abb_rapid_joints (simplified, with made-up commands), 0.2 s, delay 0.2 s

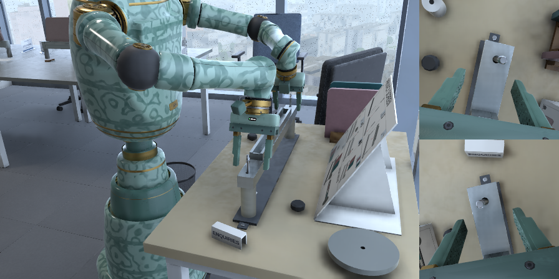R joints 85 43 -93 95 -148 115 106, 500 -286 135, -1 -30 -95, -100 0 1, 64. L joints 81 27 -88 91 112 -125 18, 496 171 135, 0 30 -95, 100 0 0, 64. Torso joints 328. Base. Camera 743 -1126 559, -35 85 -38, 93 37 -4
T_ROB_R: MoveAbsJ [85.0,42.8,-93.2,94.8,-148.1,114.6,105.6], v10, fine, tool0;
T_ROB_R: g_MoveTo 63.8;
T_ROB_L: MoveAbsJ [81.3,26.6,-88.2,90.7,111.9,-125.2,18.3], v10, fine, tool0;
T_ROB_L: g_MoveTo 63.8;
Set_torso [328.2];
Set_base [0.0,0.0,0.0];

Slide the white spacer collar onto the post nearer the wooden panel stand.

T_ROB_R: MoveAbsJ [86.6,50.7,-92.9,95.4,-146.1,112.9,99.0], v200, fine, tool0;
T_ROB_R: g_MoveTo 72.8;
T_ROB_L: MoveAbsJ [84.0,35.5,-90.1,109.7,115.8,-122.9,30.4], v400, fine, tool0;
T_ROB_L: g_MoveTo 55.8;
Set_base [0.0,-0.1,0.0];
